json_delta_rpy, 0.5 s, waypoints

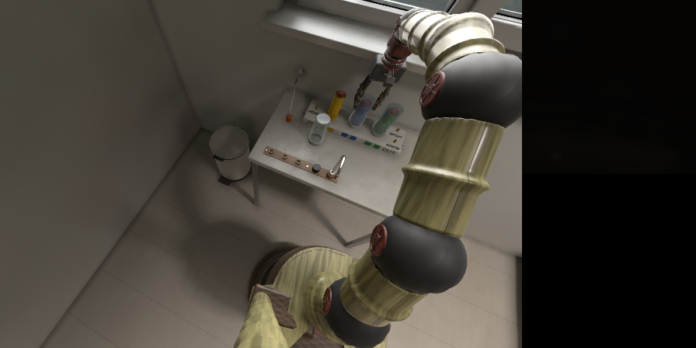R 725 12 875, -1 0 -100, 8 -100 0, 56. Base. Camera 36 210 1504, 41 13 -90, 31 -95 0

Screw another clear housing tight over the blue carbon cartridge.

{"arm": {"position": {"x": 0.4, "y": 0.0, "z": 0.1}, "rotation": {"roll": -0.3, "pitch": -0.7, "yaw": -64.6}, "grip": 0.38}, "base": {"forward": 0.1, "left": 0.0, "turn_left": 0.0}}
